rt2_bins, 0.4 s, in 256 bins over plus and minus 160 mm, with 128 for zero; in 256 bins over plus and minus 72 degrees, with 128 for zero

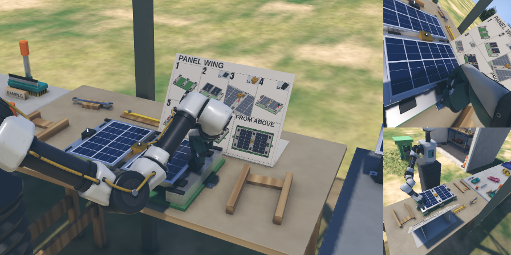R 554 -394 72, 0 0 -100, 74 67 0, 5, tips 18 32 107, 18 61 108, 6 43 74, -10 41 66, -21 39 59. Base. Camera -528 -885 811, 80 38 -47, 44 -90 2

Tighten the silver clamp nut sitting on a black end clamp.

0 128 128 127 127 128 130 253 128 128 127 128 126 126 128 128 127 128 128 127 128 128 127 128 128 128
